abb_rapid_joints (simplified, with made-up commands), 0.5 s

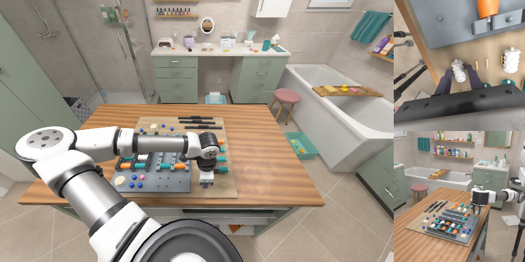R joints -52 101 99 142 89 76 10, 523 -90 29, -1 0 -100, 99 -16 -1, 36. Torso joints 644. Base. Camera 251 -13 589, 71 -11 -70, -16 -99 0
MoveAbsJ [-52.2,101.4,98.6,142.4,89.5,75.8,10.2], v10, fine, tool0;
g_MoveTo 35.7;
Set_torso [644.1];
Set_base [0.0,0.0,0.0];

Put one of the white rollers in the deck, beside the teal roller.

MoveAbsJ [-52.2,101.4,98.6,142.4,89.4,75.8,10.2], v10, fine, tool0;
g_MoveTo 0.0;
